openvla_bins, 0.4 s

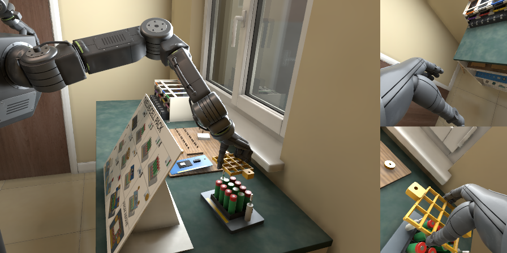R 121 106 760, -5 92 38, 91 -11 40, 72, tips 12 -1 105, 20 84 106, 5 83 105, -9 36 47, -18 35 43. L -683 -333 1117, -6 93 37, -28 34 -90, 81, tips 13 10 103, 18 -89 104, 3 -90 105, -11 -90 102, -24 -88 86. Base. Camera 500, 6 -92 -38

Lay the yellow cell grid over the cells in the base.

128 141 109 126 126 127 181 129 128 128 128 128 128 128 128 128 128 128 128 128 128 128 128 128 128 128 128 128 255 128 128 128 128 128 128 128 128 128 128 128 128 128 128 128 128 128 128
